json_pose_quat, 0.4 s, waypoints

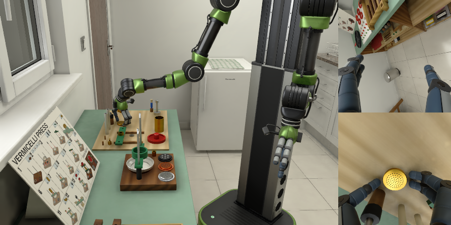R 476 -563 18, -1 -3 -100, -4 100 -3, 56, tips 0 -37 135, 12 36 135, -12 36 136. L 473 364 168, 67 24 -70, -66 -24 -71, 126, tips 0 75 145, 12 -74 147, -12 -74 147. Base. Camera 1292 731 683, -62 -69 -37, -74 67 1
{"right": {"position": [0.476, -0.563, 0.018], "rotation": [0.004, 0.021, -1.000, 0.014], "gripper": 0.056, "thumb": [0.000, -0.037, 0.135], "index": [0.012, 0.036, 0.135], "middle": [-0.012, 0.036, 0.136]}, "left": {"position": [0.473, 0.364, 0.168], "rotation": [0.317, -0.754, 0.531, -0.221], "gripper": 0.126, "thumb": [0.000, 0.075, 0.145], "index": [0.012, -0.074, 0.147], "middle": [-0.012, -0.074, 0.147]}, "base": [0.000, 0.000, 0.000]}

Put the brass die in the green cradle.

{"right": {"position": [0.476, -0.562, 0.017], "rotation": [0.003, 0.023, -1.000, 0.013], "gripper": 0.043, "thumb": [0.000, -0.030, 0.130], "index": [0.012, 0.029, 0.131], "middle": [-0.012, 0.029, 0.131]}, "base": [0.000, 0.000, 0.001]}
